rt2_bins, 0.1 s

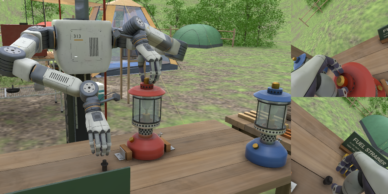R 660 -79 82, 7 0 -100, 100 0 7, 33, tips 15 23 124, 21 70 125, 4 71 125, -13 71 121, -28 72 110. L 590 125 312, 0 1 -100, -96 -29 0, 35, tips 15 -22 124, 24 -72 125, 6 -72 125, -10 -40 65, -21 -39 60. Base. Camera 1548 -340 524, -87 42 -26, 43 90 2

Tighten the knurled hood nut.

0 128 128 128 128 128 128 169 128 128 128 128 128 128 128 128 128 128 128 128 128 128 128 128 128 128 128 128 128 168 128 127 128 128 130 128 128 131 128 128 128 128 128 128 128 128 128 128
